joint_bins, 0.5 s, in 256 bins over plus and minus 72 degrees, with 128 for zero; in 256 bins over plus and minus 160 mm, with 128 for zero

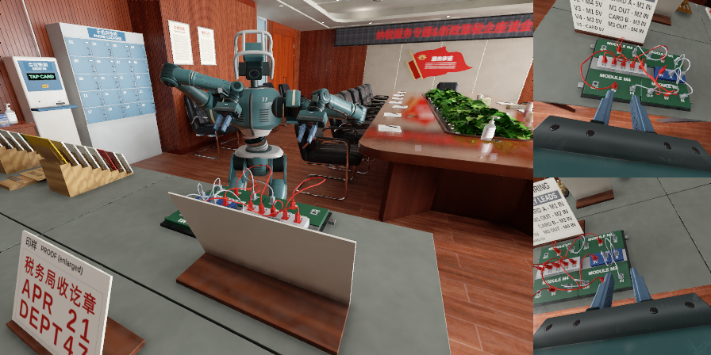R joints 125 23 -98 128 -99 99 120, 402 -90 289, 67 -24 -71, -33 -94 1, 30. L joints 68 76 -48 124 -102 67 25, 480 271 268, 66 -29 -70, -40 -92 0, 30. Torso joints 358. Base. Camera 1460 248 512, -92 -12 -38, -12 99 -1

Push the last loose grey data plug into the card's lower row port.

done
